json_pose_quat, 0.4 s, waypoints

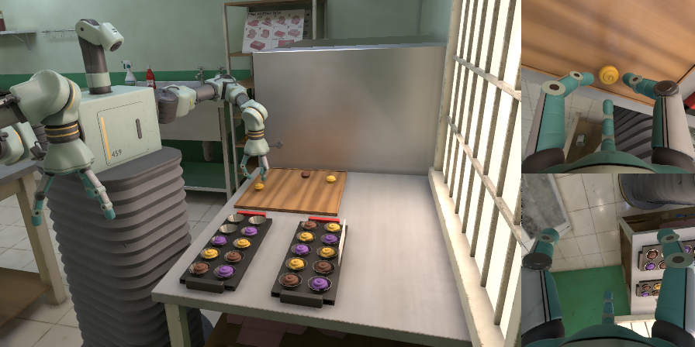R 331 -320 279, 0 0 -100, 37 93 0, 142, tips 0 -82 147, 71 41 147, -71 41 147. L 268 450 72, 0 0 -100, 93 -38 0, 49, tips 0 33 147, 28 -16 147, -28 -17 147. Base. Camera 1075 -744 623, -52 78 -35, 84 54 -5
{"right": {"position": [0.331, -0.320, 0.279], "rotation": [0.001, -0.186, -0.983, 0.001], "gripper": 0.142, "thumb": [0.000, -0.082, 0.147], "index": [0.071, 0.041, 0.147], "middle": [-0.071, 0.041, 0.147]}, "left": {"position": [0.268, 0.450, 0.072], "rotation": [0.001, -0.830, -0.557, -0.001], "gripper": 0.049, "thumb": [0.000, 0.033, 0.147], "index": [0.028, -0.016, 0.147], "middle": [-0.028, -0.017, 0.147]}, "base": [0.000, 0.000, 0.000]}

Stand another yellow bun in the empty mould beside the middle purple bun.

{"left": {"position": [0.268, 0.448, 0.035], "index": [0.029, -0.016, 0.147]}}
